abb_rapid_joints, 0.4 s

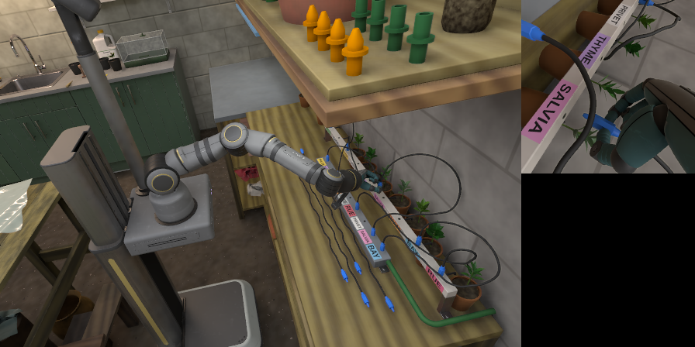R joints -9 72 -60 65 -45 -63 9, 730 -146 142, 83 -31 -47, 36 93 2, 1, tips 15 29 90, 16 48 91, 5 37 53. Torso joints 573. Base. Camera 316 -849 814, 5 80 -60, 98 -16 -13
MoveAbsJ [-9.0,72.4,-60.4,65.3,-45.4,-62.6,9.4], vmax, fine, tool0;
g_MoveTo 1.4;
Set_thumb [14.5,28.8,89.6];
Set_index [15.7,48.2,90.8];
Set_middle [5.4,37.4,53.1];
Set_torso [573.4];
Set_base [0.0,0.0,0.0];

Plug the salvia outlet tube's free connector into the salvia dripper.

MoveAbsJ [-6.0,75.3,-59.9,59.0,-44.4,-61.0,8.3], vmax, fine, tool0;
g_MoveTo 0.2;
Set_thumb [16.7,46.2,79.7];
Set_index [19.0,31.4,79.7];
Set_base [0.0,0.2,0.0];
